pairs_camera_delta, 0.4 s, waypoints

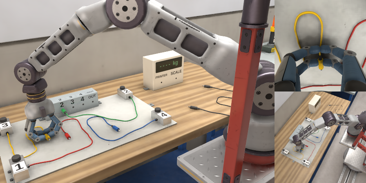R -327 162 924, 4 91 40, 82 -26 51, 0, tips 18 -7 130, 18 6 130, -18 12 128, -18 -11 129. Camera 1398, -3 -92 -40

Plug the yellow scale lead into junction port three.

position x=+16 y=-46 z=+4 rotation rx=+0.6 ry=-22.0 rz=-11.1 thumb thumb_x=+0 thumb_y=+19 thumb_z=-16 index index_x=+0 index_y=-29 index_z=-27 middle middle_x=+0 middle_y=-27 middle_z=-20 ring ring_x=+0 ring_y=+28 ring_z=-21
